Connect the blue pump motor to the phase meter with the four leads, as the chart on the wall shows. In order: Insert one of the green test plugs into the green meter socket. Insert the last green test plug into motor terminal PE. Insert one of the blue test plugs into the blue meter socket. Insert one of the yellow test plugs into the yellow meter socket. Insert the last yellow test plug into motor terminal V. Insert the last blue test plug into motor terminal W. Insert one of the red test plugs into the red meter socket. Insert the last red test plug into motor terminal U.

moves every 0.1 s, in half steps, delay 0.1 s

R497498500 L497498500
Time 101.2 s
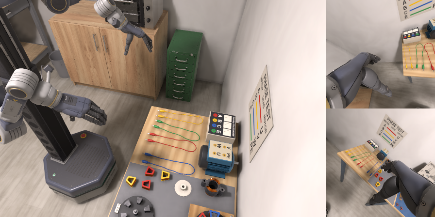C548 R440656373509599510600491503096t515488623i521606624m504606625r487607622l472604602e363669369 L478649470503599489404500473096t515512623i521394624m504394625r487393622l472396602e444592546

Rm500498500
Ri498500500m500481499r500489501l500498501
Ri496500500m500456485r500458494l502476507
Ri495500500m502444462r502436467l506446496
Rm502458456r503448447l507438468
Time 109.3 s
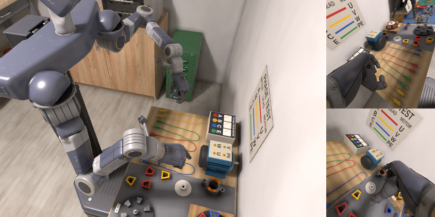C548 R518685346507599511598491515072t515488623i516605624m506543574r490540567l479539559e443697333 L520697432470594481445499584012t517473607i517434608m506457574r490460566l479461560e483641531

L476544484495566510500t501498500i500502500m500500501
L477546485498566510500t500498500i500502500m500500501
L478550487498564510500t501488496i502511495m500500498r500499498l500499498
L480554488499562511500t500498499i500502499m500499500r500500501l500499500e564530436
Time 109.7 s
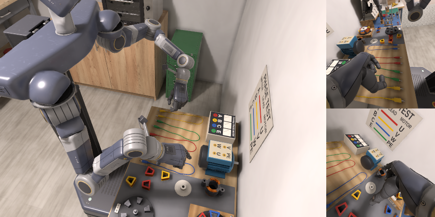C548 R518685346507599511598491515072t515488623i516605624m506543574r490540567l479539559e443697333 L515707429457590496491500600006t517470606i518439606m506457574r490460565l479461559e494653521

L478560490501562510500t500501501i499496502r500500501l500500501e566522429
L477564491502560509500t500504502i499493503
L479560494502544506500m500500501
L483550499503526503500
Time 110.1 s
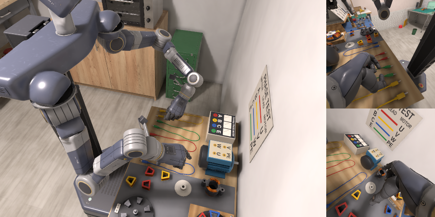C548 R518685346507599511598491515072t515488623i516605624m506543574r490540567l479539559e443697333 L511721428453587516533500595009t517470606i518436608m506456574r490460566l479461560e506659506

L488530502500512500500
hold
hold
hold
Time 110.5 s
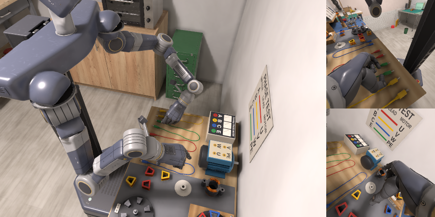C548 R518685346507599511598491515072t515488623i516605624m506543574r490540567l479539559e443697333 L510725429454587519538500593009t517470606i518436608m506456575r490460566l479461560e506661504

hold
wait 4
L490504501500516500500
L480512501500532500500e524494467
L473524502502546499500
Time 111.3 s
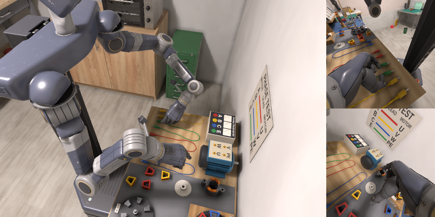C548 R518684346507599511598491515072t515488623i516605624m506543574r490540567l479539559e443697333 L508725429455587522545501589009t517470606i518436608m506456575r490460566l479461560e508660501

L471534503502550499500
L477536504500536500500
L487532503500518500500
L494518502
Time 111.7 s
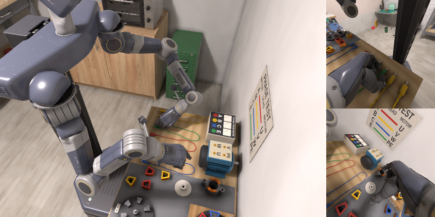C548 R518685346507599511598491515072t515488623i516605624m506543574r490540567l479539559e443697333 L504733430464586535569500572009t517470606i518436608m506456575r490460566l479461560e512663492

L497510500
Li499498501
Li499497501
hold
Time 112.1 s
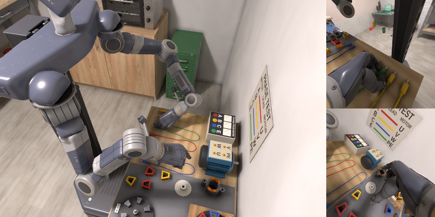C548 R518685346507599511598491515072t515488623i516605624m506543574r490540567l479539559e443697333 L504733430464587534570501571008t517470606i518438607m506456574r490460566l479461560e511663492

Li498497501
L498506501i498497502
L498504501i498496502
Lm500500499
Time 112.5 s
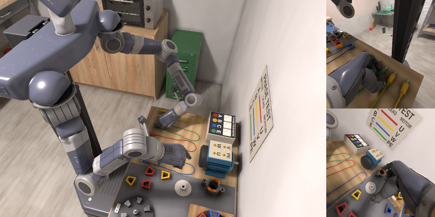C548 R518685346507599511598491515072t515488623i516605624m506543574r490540567l479539559e443697333 L504733430464587534570501571008t517470606i518437608m506456575r490460566l479461560e511663492

hold
hold
Lt500495500i500504500
L497504500
Li501505500
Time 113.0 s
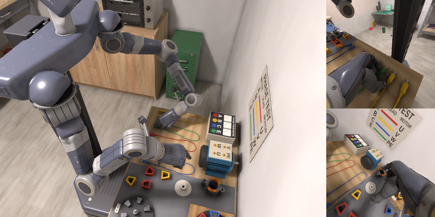C548 R518685346507599511598491515072t515488623i516605624m506543574r490540567l479539559e443697333 L504733430464587534570501571006t517468606i518438608m506456574r490460566l479461560e511663492

Lt500498500i501505500m500500501
Lt500503500i500501500
Lt501494496i501508495m500500499r500500498l500500498
Lt502487493i503513492m500500497r500500497
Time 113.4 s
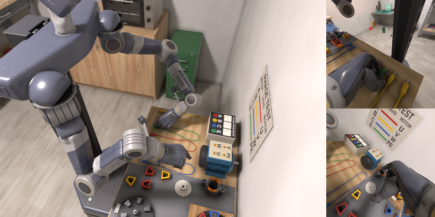C548 R518685346507599511598491515072t515488623i516605624m506543574r490540567l479539559e443697333 L504733430464587534570501571002t517467606i518441608m506457574r490460566l479461560e511663492

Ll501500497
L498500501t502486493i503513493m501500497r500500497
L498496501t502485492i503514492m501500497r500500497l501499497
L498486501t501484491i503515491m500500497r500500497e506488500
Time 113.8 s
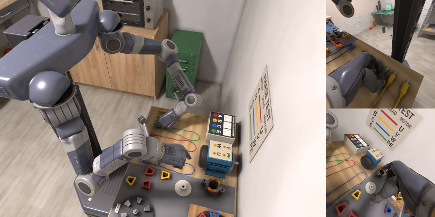C548 R518685346507599511598491515072t515488623i516605624m506543574r490540567l479539559e443697333 L504733430465587535570500571001t518466607i518443608m506457570r490460563l479461557e512663492

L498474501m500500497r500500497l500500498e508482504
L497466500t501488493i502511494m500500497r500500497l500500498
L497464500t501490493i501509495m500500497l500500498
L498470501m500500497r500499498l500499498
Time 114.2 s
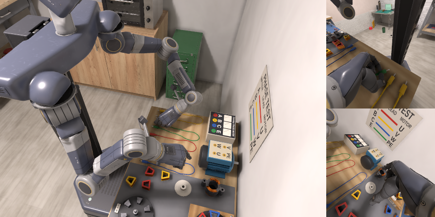C548 R518685346507599511598491515072t515488623i516605624m506543574r490540567l479539559e443697333 L504727430465587535570500571001t517466608i519444607m507457566r490460559l479460554e513659494

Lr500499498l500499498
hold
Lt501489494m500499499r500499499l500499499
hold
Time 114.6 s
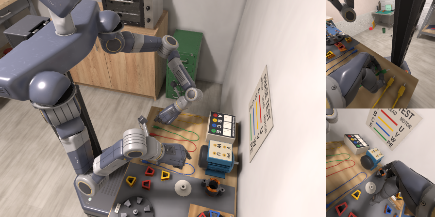C548 R518685346507599511598491515072t515488623i516605624m506543574r490540567l479539559e443697333 L504725430464587535570500571002t517466607i519444607m507456564r490459557l478459551e513658494

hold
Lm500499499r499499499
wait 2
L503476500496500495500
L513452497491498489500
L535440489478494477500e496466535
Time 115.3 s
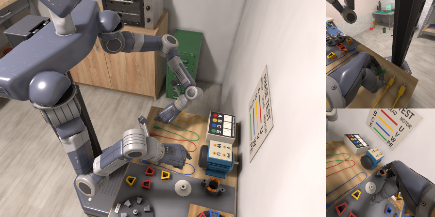C548 R518685346507599511598491515072t515488623i516605624m506543574r490540567l479539559e443697333 L506720429468589532570499572002t517466607i519444607m507455563r490458556l478458551e512656497

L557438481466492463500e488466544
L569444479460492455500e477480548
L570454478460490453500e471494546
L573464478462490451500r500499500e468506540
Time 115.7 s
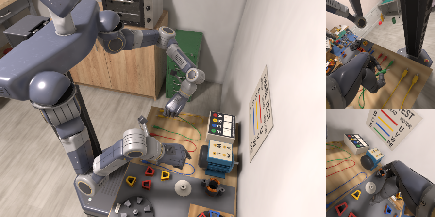C548 R518685346507599511598491515072t515488623i516605624m506543574r490540567l479539559e443697333 L521708424497600504564499576002t517466607i519444607m507455563r490458556l478458551e508651507

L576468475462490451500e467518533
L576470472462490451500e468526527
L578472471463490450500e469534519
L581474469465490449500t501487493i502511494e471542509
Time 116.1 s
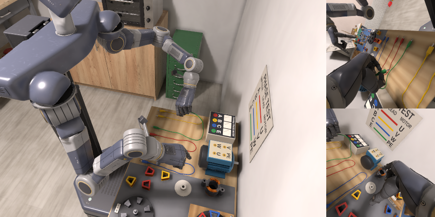C548 R518685346507599511598491515072t515488623i516605624m506543574r490540567l479539559e443698333 L540702416534591477558499581002t517466607i519444607m507455563r490457556l478458551e501656513

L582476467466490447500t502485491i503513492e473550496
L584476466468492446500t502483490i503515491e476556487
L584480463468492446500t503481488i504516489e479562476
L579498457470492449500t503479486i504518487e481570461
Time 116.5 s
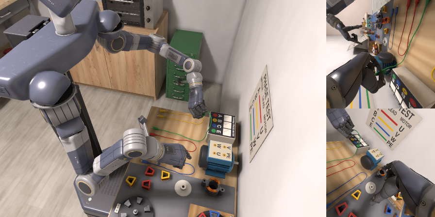C548 R518685346507599511598491515072t515488623i516605624m506543574r490540567l479539559e443698333 L560695408567563461552498585002t517466607i519444607m507455563r490457556l478458551e496668511

L566516457474492457500t503478485i504518487e480572449
L540536469487496475500
L516546484495498491500t503477484i504517489
L502532493t503478485i503515492r500499499l500500499
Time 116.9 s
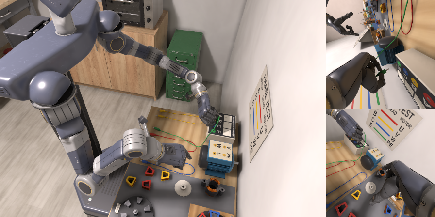C548 R518685346507599511598491515072t515488623i516605624m506543574r490540567l479539559e443697333 L571701401580542457548498588002t517467608i519445605m507455563r490457556l478458551e492680502

L499512498500500500500t502483488i502511495m500500499l500499499
L497502500t501487492i501507498r500499498
Lt501488492i501506498r500500499
hold
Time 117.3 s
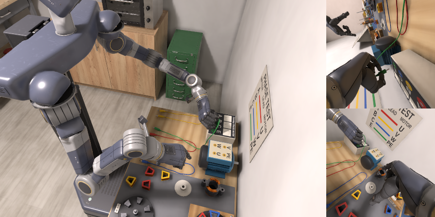C548 R518685346507599511598491515072t515488623i516605624m506543574r490540567l479539559e443697333 L571703401580542457548498588002t517467608i519445607m507455562r490456555l478458550e492681501

Lm500500501r500500501
L497496500
Li501509495
hold
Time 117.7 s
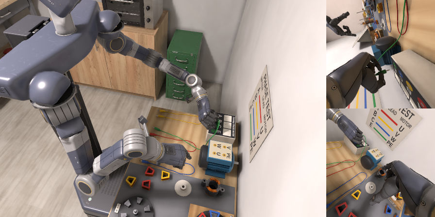C548 R518685346507599511598491515072t515488623i516605624m506543574r490540567l479539559e443697333 L571702401580542457548498588002t517466607i518444608m507455563r490456556l478457550e492681501

hold
L490512501502500506500
L486526502506500510500
L488522502504500507500
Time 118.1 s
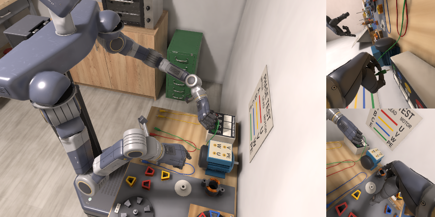C548 R518685346507599511598491515072t515488623i516605624m506543574r490540567l479539559e443697333 L570705401578547458548498588002t517466607i518444608m507455563r490456556l478457550e492680501

L493514501
L497508500
L497504500
L497502500
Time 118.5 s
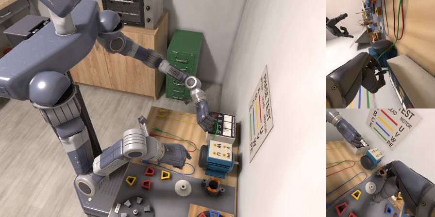C548 R518685346507599511598491515072t515488623i516605624m506543574r490540567l479539559e443697333 L569708401577547458548499587002t517466607i518444608m507455563r490456556l478457550e491681501

L497502500
L497502500
L498502501
L500502503t502490495i502510494
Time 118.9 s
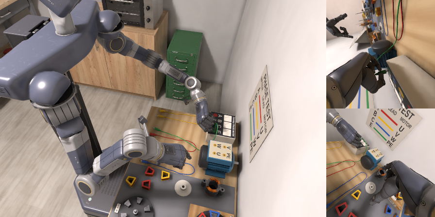C548 R518685346507599511598491515072t515488623i516605624m506543574r490540567l479539559e443697333 L569708401577547458548499587002t516466607i518443608m507455563r490456556l478457550e491682501

hold
Lt502487493i502512492l501501501
Lt502485492i503513491
Lt503483490i502515489
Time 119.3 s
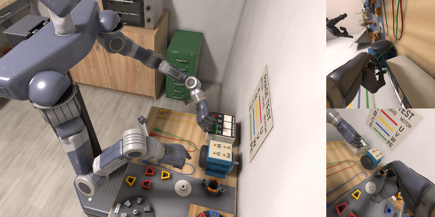C548 R518685346507599511598491515072t515488623i516605624m506543574r490540567l479539559e443697333 L569708401577548458549499587001t516466607i523445607m507455563r490456556l478458551e491682501

Lt504481488i499515490
Lt503486492i501510495
Lt503486493i502512494
Lt500499503i499500503m500502512r500503510l501503509
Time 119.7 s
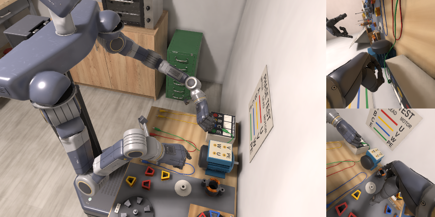C548 R518685346507599511598491515072t515488623i516605624m506543574r490540567l479539559e443697333 L569709401577548458548499587000t517459604i520449605m507455563r490456556l478458551e491682501

Lt500498502
Lt501497499i500503499m500501509l500501506
Lt503487492i503511493m500499500r500500499l500499500
Li503512492m500500497l501500497
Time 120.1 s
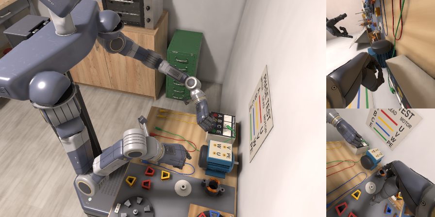C548 R518685346507599511598491515072t515488623i516605624m506543574r490540567l479539559e443697333 L569709401577548458548499587000t517459606i519449607m507457573r490459565l478461559e491682501

Lt502492496i502507496m500500497l501499497
Lt501498499i501502499m500500497r500500497
Lt501499499i501501499m500500497r500500497l501500498
R501498504t500504501i500496501 L494496502t501500499l500500498
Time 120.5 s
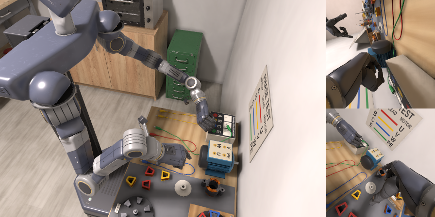C548 R518685346507599511598491515072t515488623i516605624m506543574r490540567l479539559e443697333 L569709401577548458548499587000t517460606i520449607m507457569r490459561l479460556e491682501

R516500516503500500500t500512501i500489501 L479488512501496502500t501502499i500497500m499500500r499500500l501500500e495488522
R534500528507502502500i500488501 L461482522502490506500t501507501i499491501m500500504r500500502l500500502e487484537
R550502544508502504500t500512499i499486495 L456474529504480515500t500511501i498487501m500500506e477492532
R561502553510502505500t500510494i500487488 L456470529504472523500r500500502e468514511
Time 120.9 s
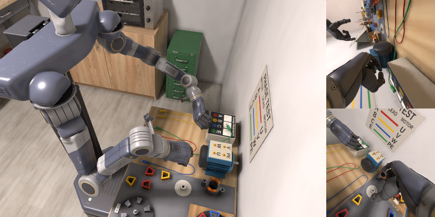C548 R526685352506599515599492514052t515500624i515591624m506543574r490540567l479539559e448696332 L563705406578553465541499591002t518466607i519441608m507457572r490460562l479460556e488680507

R570504558511502504500t500513487i501487483 L462468529505464527500t500505500r500500502l500500502e467530491
R582506567514502504500t500511484i501490487 L472470532504456533500r500500502e480530480
R590508573514504504500t501510488i501490494 L480470530501450538500r500500502l500500502e498520476
R593508576514504504500t501512494i501490499 L486472527498448538500t500499500r500500502e511512473
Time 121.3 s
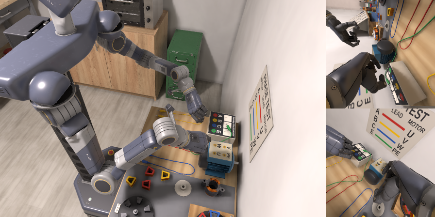C548 R543686367502597524599496512029t516515609i516575608m506543574r490540567l479539559e462690333 L556699413569571490511503599010t518471607i518435608m507457574r490460564l479460558e483686503

R591510577514504504500t501510498i501489500 L488474526494448536500e516506476
R591514577515504503500t501511499i500495500 L488476526488450536500
R591516577514504501500t500506499i500499499 L489476527486452536500l500501501
R592520574513504502500t500504497i501492496m500500499r500501498l500500499 L489476527484452534500
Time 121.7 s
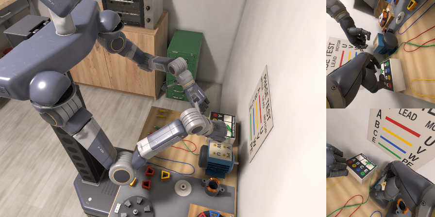C548 R564689385498594534600498509012t517528607i517567608m506543574r490540567l479539559e476682340 L553695420548588507472508596009t518470607i518435608m507457574r490460566l479461559e486687499

R587530573513504502500t500497500i500498500m500500501r500500499l500500501 L490478529482452531500
R582544569511504501500t501500501m500500501l500500501 L490480529478454529500
R569554557507504499500t500502500i500498500m500501500l500500501 L489480530474454528500
R541554536504502499500t501513495i502488494m500500497r500501498l500501498 L487480534472454526500
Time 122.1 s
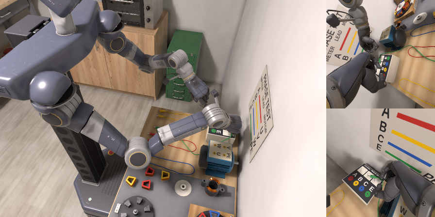C548 R582698400496591541600501507010t517528606i518564607m506543574r490540566l479539560e486673351 L551691427524597504438512577009t518470607i518435608m507457574r490460566l478461560e486688496

R519542516t500501500i500499500m500501500r500500501l501500500 L487480537471454522500e479514500
R505522503i499504502m500500501r500500501 L485480538470454517500
Rl500500501 L485482541468456514500
L483484545466456513500
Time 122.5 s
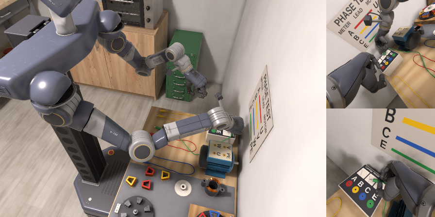C548 R585704403497591542600500507008t517530606i518563607m506544574r490540566l479539560e487673354 L548687435511598486414516548009t518470607i518435608m507457574r490460566l478461560e478693495

L483484551465456508500
L483484554464458504500
L479484559464458501500
L474484572466458500500
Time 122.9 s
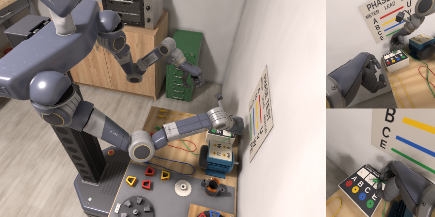C548 R585704403497591542600500507009t517530606i518564608m506544574r490540566l478539560e487673354 L544683446515592463403521511009t518470607i518435608m507457574r490460566l478461560e463701487

L474486574471464496500
L478492563481476496500
L485496544490488498500
L492498522
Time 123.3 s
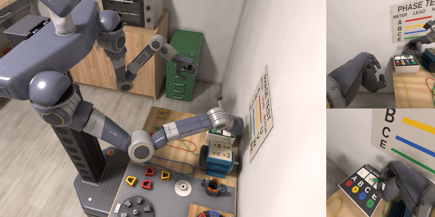C548 R585704403497591542600500507009t517530606i518564608m506544574r490540566l478539560e487673354 L540681460526584453403523488009t518470607i518435608m507457574r490460566l478461560e453704477

hold
hold
hold
hold
R496498498
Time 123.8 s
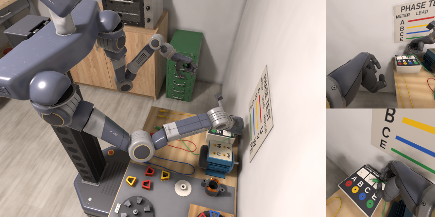C548 R585704403497591542600500507009t517530606i518564608m506544574r490540566l478539560e487673354 L540681460526584453403523488009t518470607i518435608m507457574r490460566l478461560e453704478

R496496498
R496496498
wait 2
R501510504
R506522510
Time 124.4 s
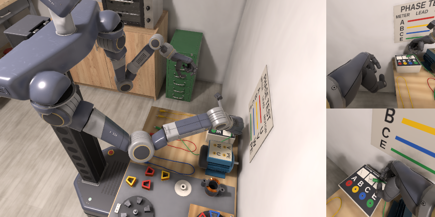C548 R585704403497591542600500507009t517530606i518564608m506544574r490540566l478539560e487673354 L540681460525584453403523488009t518470607i518435608m507457574r490460566l478461560e453704478

R510536515
R509544514
R505540509
R500528503502502499500
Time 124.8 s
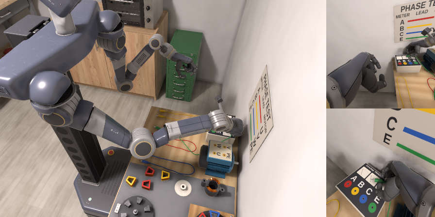C548 R587713406497591542600500507009t517530606i518564608m506544574r490540566l478539560e488672358 L540681461525584453403523488009t518470607i518435608m507457574r490460566l478461560e453704478

R497514500
hold
hold
hold
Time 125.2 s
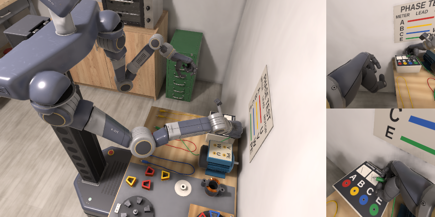C548 R587715406498590543600500506009t518530606i518564608m506544574r490540566l478539560e488673358 L540681460526584453403523488009t518470607i518435608m507457574r490460566l478461560e453704478

Rt500505500i501495500
hold
hold
Ri500495500
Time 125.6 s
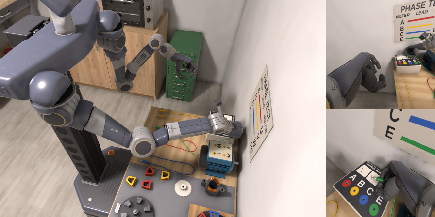C548 R587715406498590543600500506003t518534606i519560608m506543574r490540566l478539560e488673358 L540681460525584453403523488009t518470607i518435608m507457574r490460566l478461560e453704478

Rt500498500i499500500
Rt500504497i501493496m500500499r500500498l501500499
Rt501513492i503487491m500500497r500500497l501500497
Rt502519489i504482488
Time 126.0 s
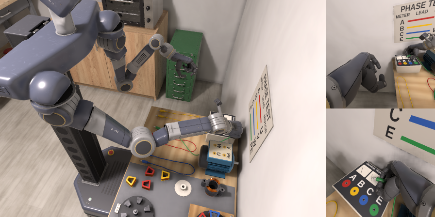C548 R587716406498590543600500506000t518535605i519557606m506543573r490540565l479539559e488673358 L540681461525584453403523488009t518470607i518435608m507457574r490460566l478461560e453704478

R497496497t501514493i502487493m500500497r500500497l501500497
R497490497t501511496i502490496m500500497r500500497l501500497
R499482498t500508497i500492497m500500497
R497472500t501508496m500500497r500500497l500500498
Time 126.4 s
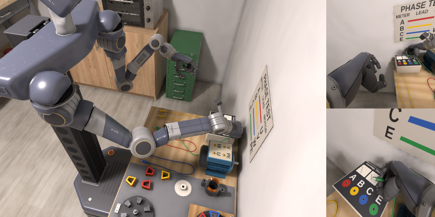C548 R587714406498591542600500506000t518535606i520557607m506544569r490540561l479539555e488673358 L540681460525584453403523488009t518470607i518435608m507457574r490460566l478461560e453704478

R497464500m500500497l500500498
R497462500
R497470500m500500497r500501498l500501498
hold
